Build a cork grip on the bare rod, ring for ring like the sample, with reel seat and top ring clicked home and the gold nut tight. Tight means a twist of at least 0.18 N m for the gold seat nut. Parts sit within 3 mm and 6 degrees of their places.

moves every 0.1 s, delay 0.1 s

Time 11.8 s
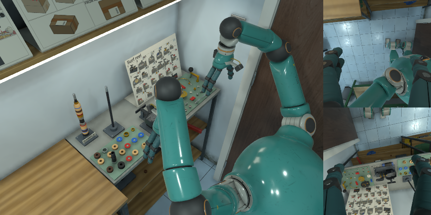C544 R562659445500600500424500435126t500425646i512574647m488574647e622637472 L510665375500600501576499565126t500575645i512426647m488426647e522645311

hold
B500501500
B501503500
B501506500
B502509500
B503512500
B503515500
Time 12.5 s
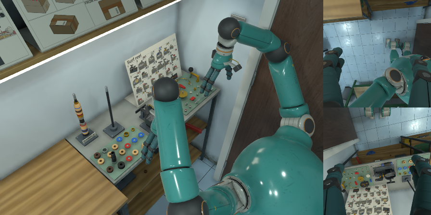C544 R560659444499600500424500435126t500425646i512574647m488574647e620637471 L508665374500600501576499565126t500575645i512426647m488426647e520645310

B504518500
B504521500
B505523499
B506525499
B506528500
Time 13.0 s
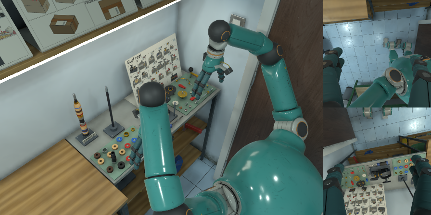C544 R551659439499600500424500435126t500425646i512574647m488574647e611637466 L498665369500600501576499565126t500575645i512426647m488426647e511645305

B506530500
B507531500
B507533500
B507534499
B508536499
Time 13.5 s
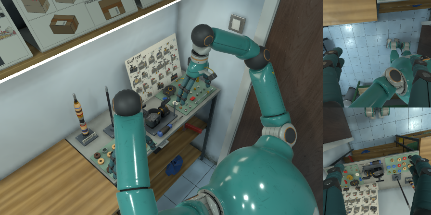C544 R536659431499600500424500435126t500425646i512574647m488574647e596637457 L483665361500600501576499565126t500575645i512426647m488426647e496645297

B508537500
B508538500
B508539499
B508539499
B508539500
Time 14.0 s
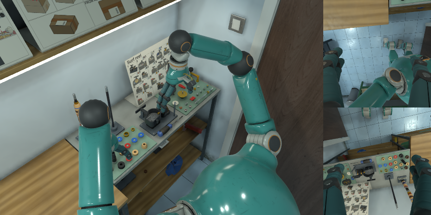C544 R517659421499600500424500435126t500425646i512574647m488574647e577637447 L464665351500600501576499564126t500575645i512426647m488426647e477645288

B509538500
B509538500
B508538499
B507537499
B507536500
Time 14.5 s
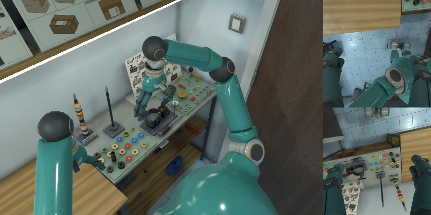C544 R498659411500600500424500435126t500425646i512574647m488574647e558637437 L445665341500600501577499564126t500575645i512426647m488426647e457645277

B508535500
B508533500
B507531500
B506529499
B505527499
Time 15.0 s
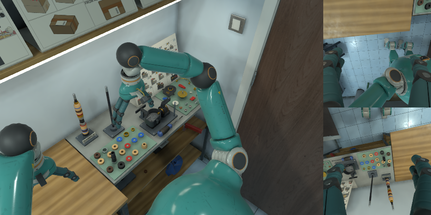C544 R480659402500600500424500435126t500425646i512574647m488574647e541637428 L428665332500600501577499564126t500575645i512426647m488426647e440645268

B505525500
B505522500
B505520500
B504517500
B503514500
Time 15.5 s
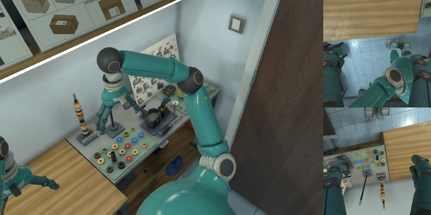C544 R469659396500600500424500435126t500425646i512574647m488574647e529637422 L416665326500600501577499564126t500575645i512426647m488426647e428645262

B502512500
B502509500
B501506500
hold
hold
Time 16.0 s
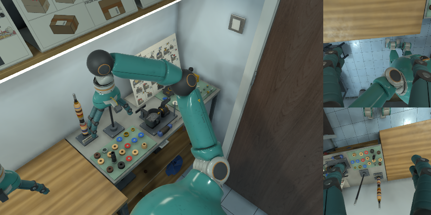C544 R463659393500600500424500435126t500425646i512574647m488574647e524637419 L410665323500600501577499564126t500575645i512426647m488426647e423645259

hold
hold
hold
hold
hold
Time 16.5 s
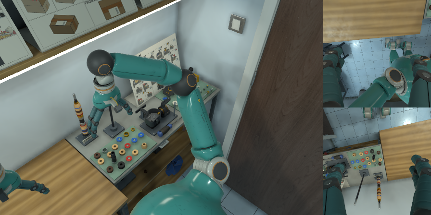C544 R464659393500600500424500435126t500425646i512574647m488574647e524637419 L411665323500600501577499564126t500575645i512426647m488426647e423645259

R500506502500498501500t500501500i500499500m500499500
R500514504501496503500t500510500i500490500m500490500
R499523507501494505500t500512500i500488500m500488500
R499531508501491507500t500511500i500489500m500489500
R499536509501489508500t500508499i500490499m500490499e518516524
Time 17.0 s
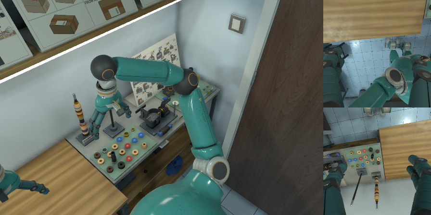C544 R463665394495600501428497431115t500433646i512565647m488565647e526639423 L411665323500600501577499564126t500575645i512426647m488426647e423645259

R499538510501489508500t500506500i500489500m500489500e519518524
R499538511501489508500t500506500i500489500m500489500e518520523
R499538511501489509500t500506500i500488500m500488500e518521522
R499539510501489509500t500507500i500489500m500489500e518522521
R499538510501489509500t500508500i500489500m500489500e518522519
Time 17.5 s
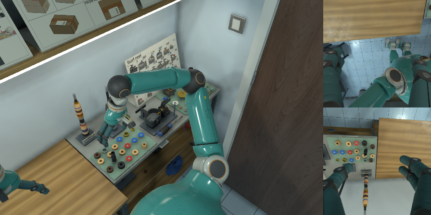C544 R462686400479598500445489417089t500444646i512550647m488550647e536650437 L411665323500600501577499564126t500575645i512426647m488426647e423645259

R499539511502489508500t500508500i500488500m500488500
R499539511502489508500t500509500i500488500m500488500
R499539511501489509500t500509500i500488500m500488500
R499538511501489509500t500509500i500495500m500495500
R499538511502489508500t500510500i500495500m500495500e518522510
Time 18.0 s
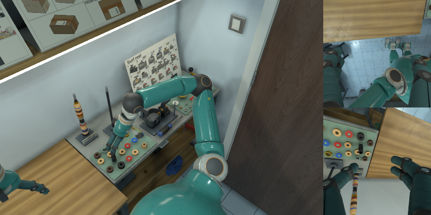C544 R461707405464593497466483407060t500456646i512533647m488533647e545663447 L411665323500600501577499564126t500575645i512426647m488426647e423645259

R499539510502489508500t500512500
R499539511501489508500t500503499i500496499m500496499
R499539511501489509500t500512497i500489497m500489497
R499539511501489509500t500503499i500498499m500498499
R499539511502489508500t500512498i500493499m500493499
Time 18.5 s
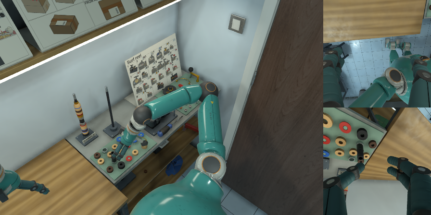C544 R460729411450586489490482402041t500468645i512526646m488526646e555677452 L411665323500600501577499564126t500575645i512426647m488426647e423645259

R499538511502490508500t500499501i500505501m500505501e514520503
R499535510501490508500
R499525507501493506500
R500517505501496503500t500498501i500503501m500503501
R500508502500498502500
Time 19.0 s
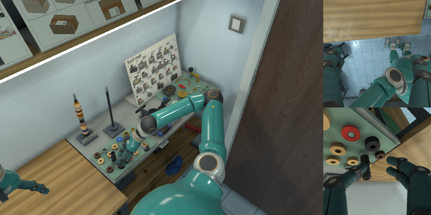C544 R459747416441579481511484402038t500472645i512526646m488526646e562689454 L411665323500600501577499564126t500575645i512426647m488426647e423645259

R500502501500499501500
hold
hold
R500503500
R500507499
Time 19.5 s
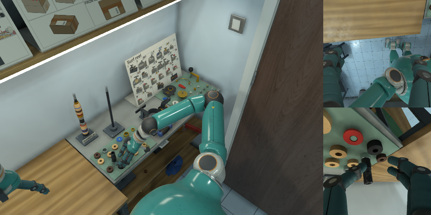C544 R459749417440578480513485402040t500471646i512528647m488528647e563690454 L411665323500600501577499564126t500575645i512426647m488426647e423645259

R500512499
R501514499
R501513500
R500511500t500504500i500495500m500495500
R500508500t500505500
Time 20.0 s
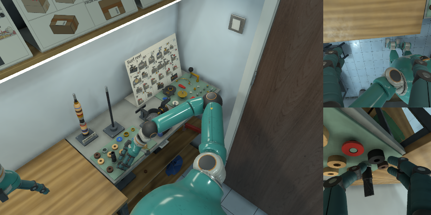C544 R459756416440578480513485402040t500471646i512528647m488528647e562693455 L411665323500600501577499564126t500575645i512426647m488426647e423645259

R500505500t500505500i500495500m500495500
Rt500501500i500499500m500499500
Rt500504499i500496499m500496499
Rt500508497i500493498m500494498
Rt500512496i500491497m500491497
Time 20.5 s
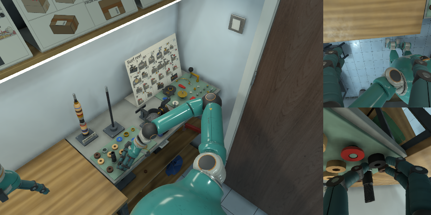C544 R459758416440578480513485402029t500476645i512523647m488522646e561695455 L411665323500600501577499564126t500575645i512426647m488426647e423645259

R500499500t500510497i500491498m500493498
R500495500i500490497
R500488500i500488497
R500479500
R500471501m500499500
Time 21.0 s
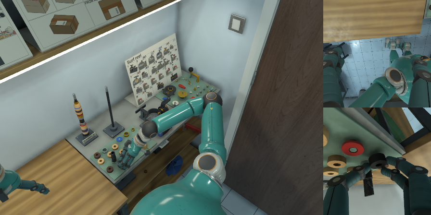C544 R459754417440578480513485402022t500480644i512524647m488514644e562693455 L411665323500600501577499564126t500575645i512426647m488426647e423645259

R499462507500501500500e507481496
R498456515500503500500e506477494
R497455523500506500500
R497457529500509500500
R497458532500510500500
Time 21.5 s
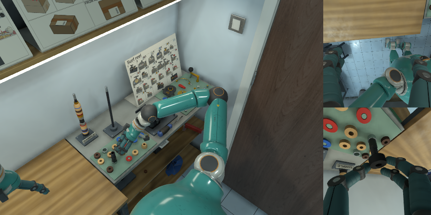C544 R458732424439578484506485401022t500480644i512524647m488513644e565683452 L411665323500600501577499564126t500575645i512426647m488426647e423645259

R497459532500510500500
R497458531500509500500
R497458531500509500500
R497459532500510500500e494486497
R497459532500510500500e491485497
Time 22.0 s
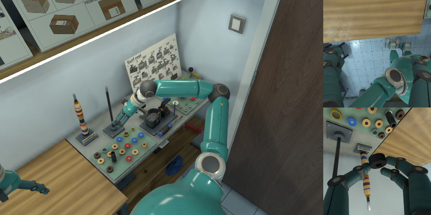C544 R456709442437578495488485402022t500480644i512524647m488513644e566678451 L411665323500600501577499564126t500575645i512426647m488426647e423645259

R497458531500510500500e488485497
R496459531500510500500
R496459531500510500500
R495463530501509500500
R490471528501506500500t500507498i500487496
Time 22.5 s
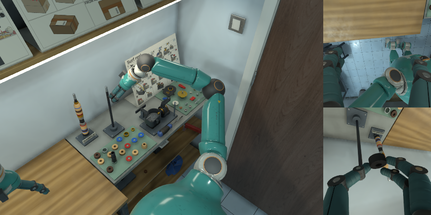C544 R453686460438578507470484406022t500480644i512524647m488513644e559670449 L411665323500600501577499564126t500575645i512426647m488426647e423645259

R485481525
R480491523
R478497521
R482500515
R488501509e487497498
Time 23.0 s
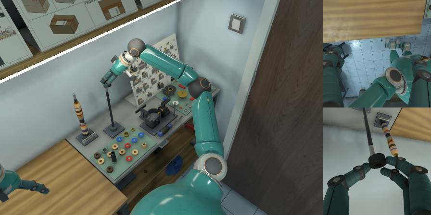C544 R444678473438578509467484407022t500480644i512523647m488513644e545667448 L411665323500600501577499564126t500575645i512426647m488426647e423645259

R494501505
hold
R500500500500501500500
hold
hold
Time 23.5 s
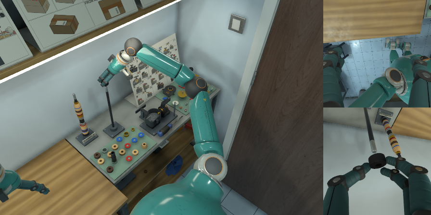C544 R441679474438578510466485407022t500480644i512523647m488513644e541667448 L411665323500600501577499564126t500575645i512426647m488426647e423645259

R501503502497500500500
R501506503495500500500
R501506502496500500500
R500505500
R500506500
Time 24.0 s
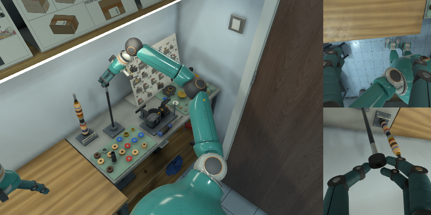C544 R441681475438579505466480408022t500480644i512523647m488513644e540668448 L411665323500600501577499564126t500575645i512426647m488426647e423645259

R500507500
R500507500
R500509500
R500515500
R500521500
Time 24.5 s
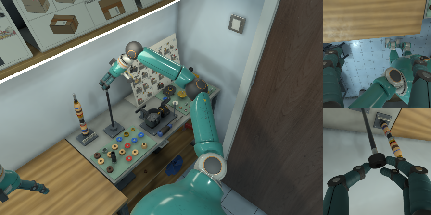C544 R441685475438578506466480408022t500480644i512523647m488513644e542670449 L411665323500600501577499564126t500575645i512426647m488426647e423645259

R500527500
R500531501e510511504
R500533501e509510504
R500534500
R500534500
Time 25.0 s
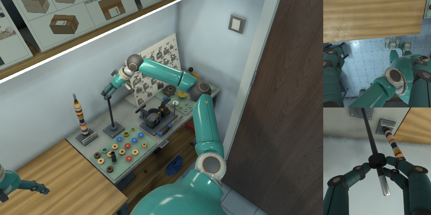C544 R441701475438578506466480408022t500480644i512523647m488513644e546676452 L411665323500600501577499564126t500575645i512426647m488426647e423645259

R500534500
R500533500
R500533500
R500534501e504510502
R500533500
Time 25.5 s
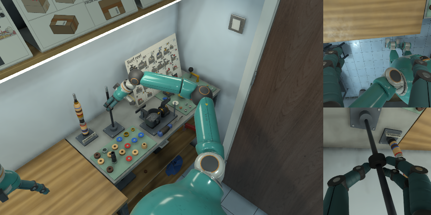C544 R441720475438578505466480408022t500480644i512523647m488513644e549683454 L411665323500600501577499564126t500575645i512426647m488426647e423645259

R500533500
R500533500
R500534500
R500533500
R500533500e501510501
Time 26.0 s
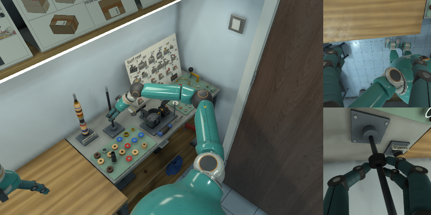C544 R441739475438578505466479408022t500480644i512523647m488514644e551690455 L411665323500600501577499564126t500575645i512426647m488426647e423646259

R500530500
R500524500501500500500
R501518500t500505499i500489497
R500510500t500502500i500496499
R500505500t500499500i500501500m500501500
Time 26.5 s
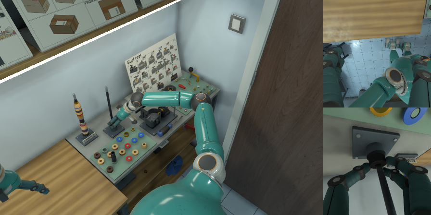C544 R441752475438578506466480408022t500479645i512523647m488514644e550695456 L411665323500600501577499564126t500575645i512426647m488426647e423645259

Rt500498500i500502500m500502500
Rt500497500i500503500m500504500
Rt500496500i500504500m500505501
Rt500495500i500504500m500510502
Ri500501500m500510502
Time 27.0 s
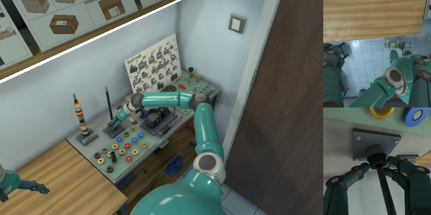C544 R441752475438578506466480408030t500475645i512527647m488517644e550696456 L411665323500600501577499564126t500575645i512426647m488426647e423645259

hold
R504499500t500498501m500505501
R509498498
R519495496t500499500
R528493494t500501500i500498500m500499500
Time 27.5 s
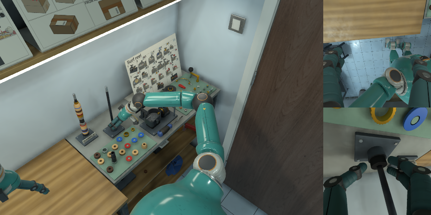C544 R444752474438578506466480408039t500471646i512528647m488527646e552696456 L411665323500600501577499564126t500575645i512426647m488426647e423645259

R531494484500497500500m500499500
R529497471500493500500e532490493 Le501500500
R527498461501490500500e530490492
R524499456501489500500e529491491
R523500455501488500500
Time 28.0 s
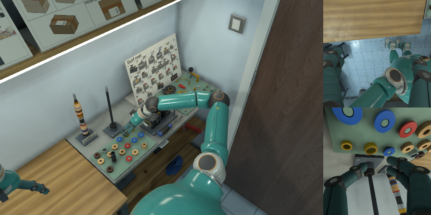C544 R461749460437578500476481405037t500472646i512526647m488526646e569691453 L411665323500600501577499564126t500575645i512426647m488426647e423645259

R523500455501487500500
R521500459501488500500
R517500465500490500500
R512500474500492500500
R508501483500495500500
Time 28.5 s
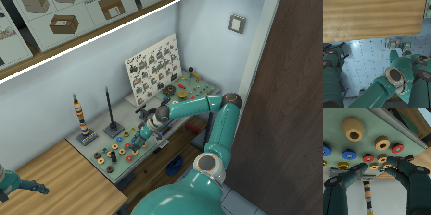C544 R472749438438578489496484401037t500472646i512526647m488526646e581688448 L411665323500600501577499564126t500575645i512426647m488426647e423646260

R504500492
R501500497500499500500
hold
hold
R499504500
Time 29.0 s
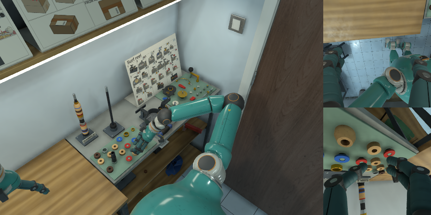C544 R474750435438578488500484401037t500472646i512526647m488526646e583688448 L411665323500600501577499564126t500575645i512426647m488426647e423646260

R499508500
R499512500
R499514500
R499514500
R500511500t500505500i500495500m500496500
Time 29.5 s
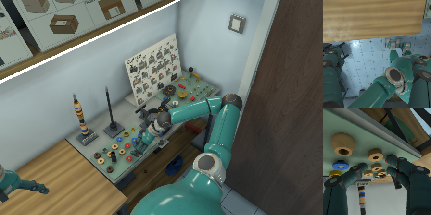C544 R473755435439578487500484401037t500472646i512526647m488526646e582690449 L411665323500600501577499564126t500575645i512426647m488426647e423646260

R500508500m500495500
R500504500t500505500i500495500
R500502500t500504500i500496500m500495500
Rt500504499i500497499m500498499
Rt500508498i500494499m500496499
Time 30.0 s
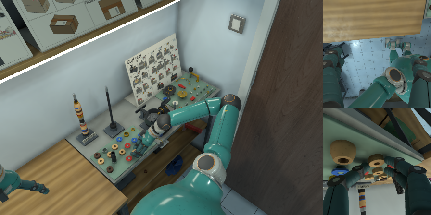C544 R473758435438578488500484401027t500477646i512521647m488521646e581691449 L411665323500600501577499564126t500575645i512426647m488426647e423646260

R500501499t500511496i500492497m500494498
R500500499i500491497
R500495499t500507498i500492498m500497500
R500488500t500502500i500493499m500501501
R499477502500502500500i500493498e503489497
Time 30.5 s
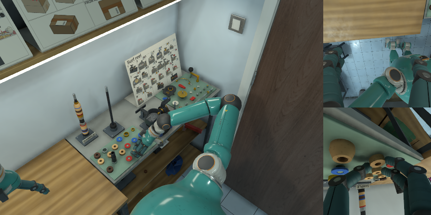C544 R473757435439578487500484401021t500481645i512522647m488515645e581691449 L411665323500600501577499564126t500575645i512426647m488426647e423646260

R497468505500503500500e502487497
R493461512500504500500i500495498m500502500e500488498
R490456519499504500500e496489499
R488452522500504500500t500504499i500494499m500501500e493488500
R487451523500505500500t500505499m500499500
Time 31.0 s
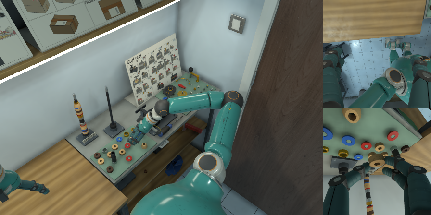C544 R470736441438578491493483402023t500479646i512521647m488518646e581685448 L411666323500600501577499564126t500575645i512426647m488426647e423645259

R487451523500505500500
R487452523500505500500i500493498
R487452523500505500500
R487452523500505500500
R488452523500505501500e479486502
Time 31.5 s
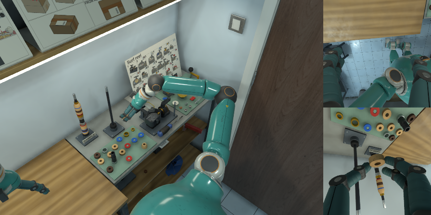C544 R463709454438578497484483403022t500480646i512521647m488517646e574680449 L411665323500600501577499564126t500575645i512426647m488426647e423645259

R488453522500505501500e477484501
R487453522501505500500e472484501
R486456522501505500500e471485500
R483466521500504500500t500505498i500492498m500499500e470487499
R480476519
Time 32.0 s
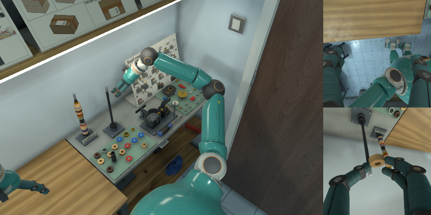C544 R455684466437578502476483404022t500480646i512521647m488516646e560672450 L411665323500600501577499564126t500575645i512426647m488426647e423645259

R475486518t500506498
R473494516501501500500t500504499
R477500511
R485501507i500493498m500501500
R493501504
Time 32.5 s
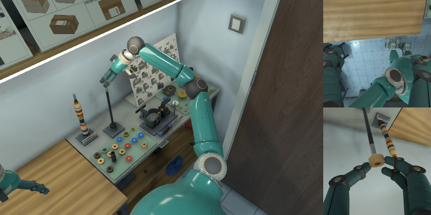C544 R442679474438578503475483405022t500480646i512521647m488516646e542668449 L411665323500600501577499564126t500575645i512426647m488426647e423645259

hold
R500500500
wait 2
R500503500
R499506500
R500507500
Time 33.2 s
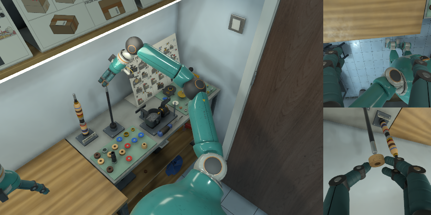C544 R441680475437578504474484405022t500480646i512521647m488516646e540669448 L411665323500600501577499564126t500575645i512426647m488426647e423645259

R500508500
R500508500
R500509500
R500514500
R500520500e508506503
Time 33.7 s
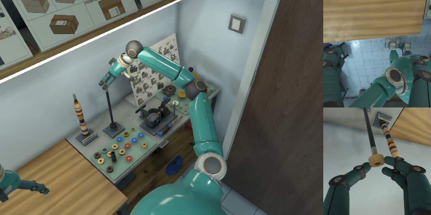C544 R441684475437578504474484405022t500480646i512521647m488516646e541671450 L411665323500600501577499564126t500575645i512426647m488426647e423645259

R500527500e509508504
R500533500e511514505
R500536500e510515505
R500535500e510513504
R500536500e508513504
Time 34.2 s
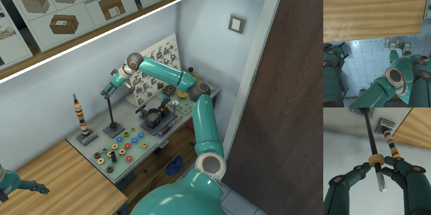C544 R441700474437578504474484405022t500480646i512521647m488516646e546677452 L411665323500600501577499564126t500575645i512426647m488426647e423645259

R500535500
R500536500
R500535500
R500536500
R500536500e503511502
